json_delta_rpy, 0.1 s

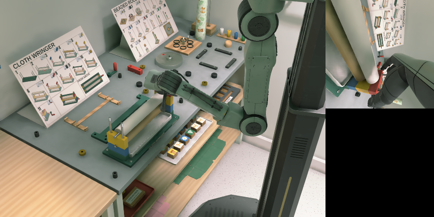R 411 -154 144, -24 -68 -69, 94 -35 2, 66, tips 19 -2 148, 19 114 150, 8 51 85, -13 47 72. Base. Camera 112 1189 1119, 17 -77 -62, -98 -22 0

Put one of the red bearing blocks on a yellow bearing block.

{"arm": {"position": {"x": 0.1, "y": -0.2, "z": 6.1}, "ring": {"ring_x": 0.3, "ring_y": -1.1, "ring_z": 2.4}}}
